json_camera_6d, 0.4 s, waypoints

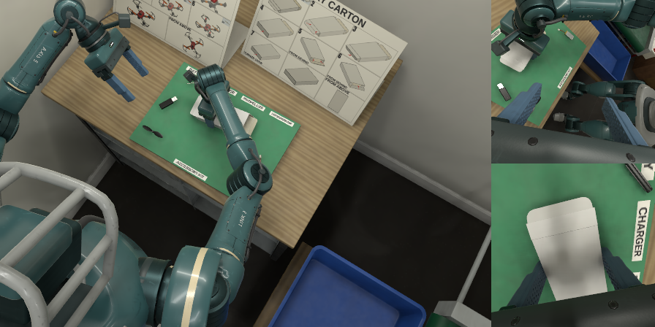R -87 -152 1319, 1 31 95, 41 -87 28, 73. L -261 -191 1049, 52 63 57, -18 74 -65, 86. Base. Camera 1242, 1 -30 -95
{"right": {"position": [-0.087, -0.152, 1.319], "rotation": [-0.913, -0.385, 0.136, 0.408, -0.868, 0.281], "gripper": 0.073}, "left": {"position": [-0.261, -0.191, 1.049], "rotation": [0.832, -0.233, -0.504, -0.184, 0.741, -0.646], "gripper": 0.086}, "base": [0.000, 0.000, 0.000]}

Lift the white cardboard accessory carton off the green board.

{"right": {"position": [-0.094, -0.158, 1.276], "rotation": [-0.884, -0.463, -0.070, 0.422, -0.852, 0.309], "gripper": 0.071}, "left": {"position": [-0.256, -0.192, 1.052], "rotation": [0.844, -0.184, -0.503, -0.205, 0.757, -0.621], "gripper": 0.086}, "base": [0.000, 0.000, 0.000]}
